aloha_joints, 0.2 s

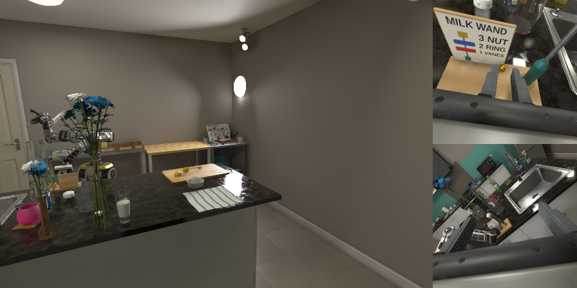R joints 117 118 -44 135 -51 69 36, 243 -311 453, 88 40 -25, 28 -86 -42, 110. L joints 97 14 -126 106 -143 95 134, 521 135 71, 77 44 -47, 49 -87 0, 22. Torso joints 466. Base. Camera 1918 1492 608, -97 -15 -18, -15 99 -1
[1.699, 0.248, -2.202, 1.848, -2.489, 1.660, 2.344, 0.20, 2.038, 2.057, -0.773, 2.357, -0.891, 1.197, 0.630, 1.00, 0.466, 0.000, 0.000, 0.000]

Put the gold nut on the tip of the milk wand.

[1.678, 0.221, -2.180, 1.791, -2.453, 1.689, 2.348, 0.20, 2.038, 2.057, -0.772, 2.356, -0.891, 1.197, 0.630, 1.00, 0.466, 0.000, 0.000, 0.000]
